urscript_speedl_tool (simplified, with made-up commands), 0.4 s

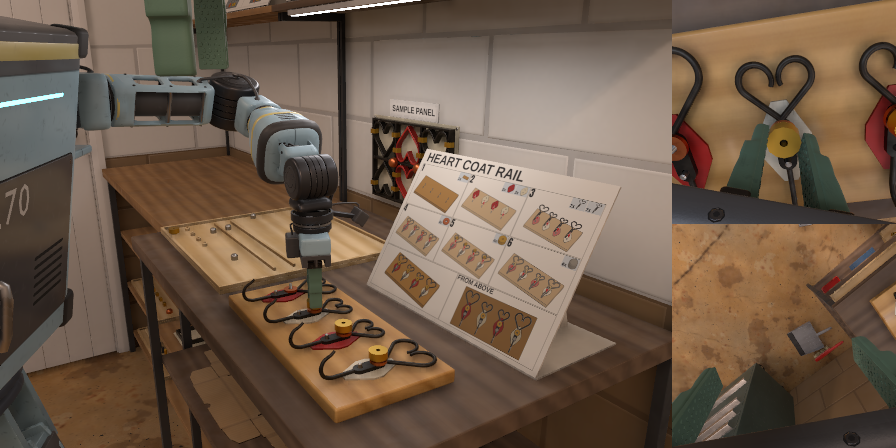R -87 -1 376, 0 100 0, -4 0 100, 110. L -43 400 910, 1 100 0, 13 0 -99, 26. Base. Camera 457, 0 29 96, 100 2 0

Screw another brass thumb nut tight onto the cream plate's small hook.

right: speedl(in_tool([0.000, 0.000, 0.000, 0.00, 0.00, 0.00]), a=5)
right: rq_move(0)
left: speedl(in_tool([0.000, 0.000, 0.000, 0.00, 0.00, 0.24]), a=5)
left: rq_move(231)
set_base([0.000, 0.000, 0.000])
